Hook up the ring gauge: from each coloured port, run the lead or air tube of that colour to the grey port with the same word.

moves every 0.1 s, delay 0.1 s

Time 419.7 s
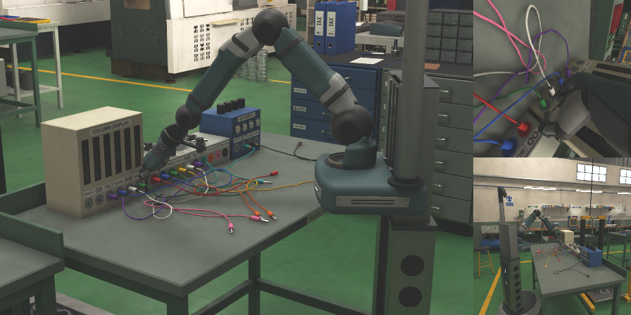C517 R438673790478568570428537442014t518527607i517568608m506544574e523559752

R532501543499513504500
R534502542499514504500
R535502541498514504500
R537501539499514504500
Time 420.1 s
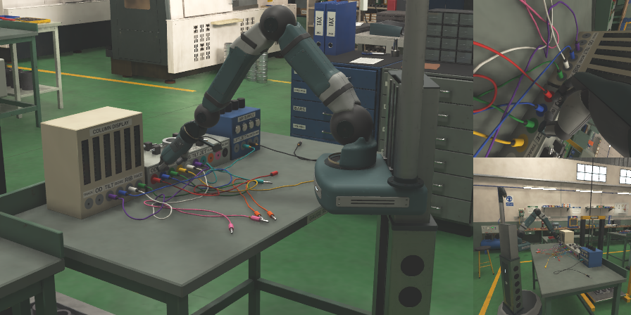C517 R452673808488568572415531457014t518527607i517568608m506544574e528557758

R539501537499514504500
R540502536499514504500
R541502535499514505500
R543502533500514505500
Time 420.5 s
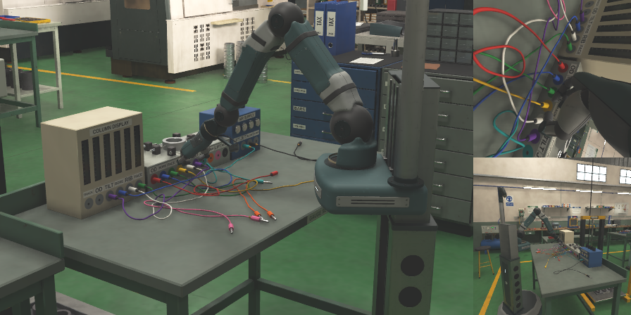C517 R469674823499569572406524475014t518527607i517568608m506544574e534555765

R545501531500514505500
R546501528500514505500
R547502527500514505500
R548502525500515505500
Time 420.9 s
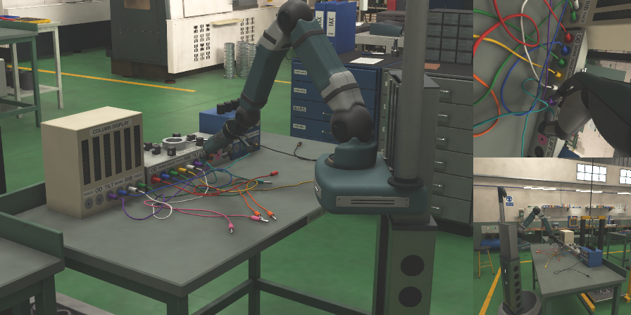C517 R488675835508570571401516495014t518527607i517568608m506544574e541554770

R549502523500515505500
R550501521500515505500
R550502518500515505500
R551502516501515505500
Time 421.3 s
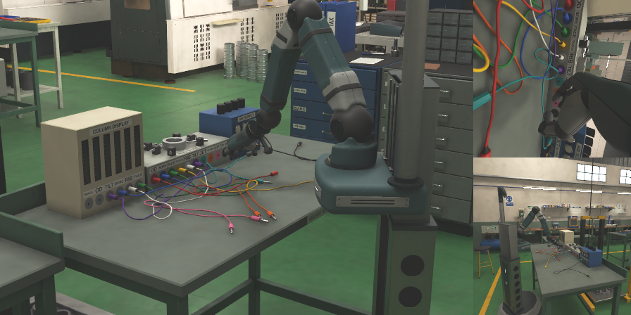C517 R508676844518571568402508517014t518527607i517568608m506544574e548553775

R550506514501514505500
R546512511501513504500
R535520507501510503500
R520525504501505501500
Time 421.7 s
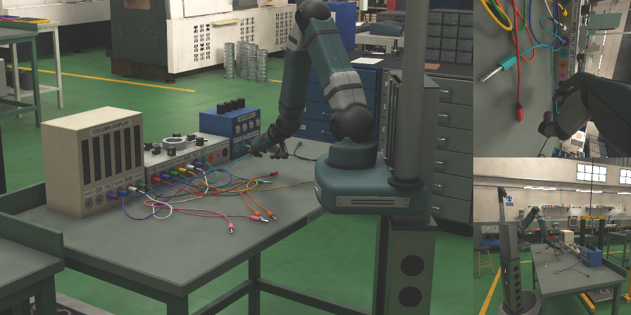C517 R528680849526572564407501537014t518527607i517568608m506544574e554554780

R509522502501502500500
R503511501
R501502500
hold
